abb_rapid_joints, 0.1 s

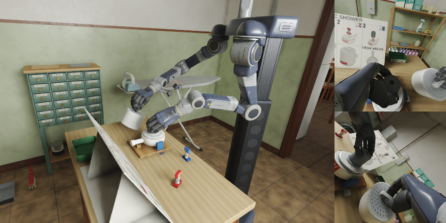R joints 39 55 -102 84 47 -8 -9, 552 29 133, 48 31 -82, 32 81 50, 9, tips 15 33 125, 20 57 126, 4 57 126, -12 50 122, -27 53 109. L joints 38 -19 -28 116 5 -45 41, 459 179 123, 48 -51 -72, -73 -69 0, 49, tips 15 -15 124, 21 -78 125, 4 -79 125, -13 -74 122, -27 -75 109. Torso joints 673. Base. Camera 450 1039 536, -6 -92 -38, -100 4 5
T_ROB_R: MoveAbsJ [38.6,55.4,-101.6,84.1,46.5,-7.7,-8.6], vmax, fine, tool0;
T_ROB_R: g_MoveTo 8.8;
T_ROB_R: Set_thumb [15.0,33.2,124.5];
T_ROB_R: Set_index [20.0,57.2,125.9];
T_ROB_R: Set_middle [4.1,56.9,125.7];
T_ROB_R: Set_ring [-12.0,50.2,121.7];
T_ROB_R: Set_little [-27.5,52.5,109.5];
T_ROB_L: MoveAbsJ [38.3,-19.5,-28.1,116.1,5.5,-45.1,40.9], vmax, fine, tool0;
T_ROB_L: g_MoveTo 48.7;
T_ROB_L: Set_thumb [15.4,-14.7,124.4];
T_ROB_L: Set_index [21.4,-77.7,125.3];
T_ROB_L: Set_middle [4.1,-79.0,125.5];
T_ROB_L: Set_ring [-12.6,-74.2,121.8];
T_ROB_L: Set_little [-27.3,-74.5,109.1];
Set_torso [673.4];
Set_base [0.0,0.0,0.0];

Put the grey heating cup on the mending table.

T_ROB_R: MoveAbsJ [38.7,55.3,-101.6,84.2,46.5,-7.8,-8.7], vmax, fine, tool0;
T_ROB_R: g_MoveTo 0.0;
T_ROB_R: Set_thumb [16.7,49.4,119.4];
T_ROB_R: Set_index [19.7,44.6,121.1];
T_ROB_R: Set_middle [4.4,50.4,122.8];
T_ROB_R: Set_little [-28.0,53.2,109.4];
T_ROB_L: MoveAbsJ [38.6,-18.2,-29.4,119.3,4.1,-49.3,43.0], vmax, fine, tool0;
T_ROB_L: g_MoveTo 33.8;
T_ROB_L: Set_thumb [15.8,-24.6,123.5];
T_ROB_L: Set_index [20.3,-71.5,125.2];
T_ROB_L: Set_middle [4.1,-72.6,124.6];
T_ROB_L: Set_ring [-12.4,-73.3,121.7];
T_ROB_L: Set_little [-27.2,-73.3,109.1];
Set_base [0.0,-0.1,0.0];
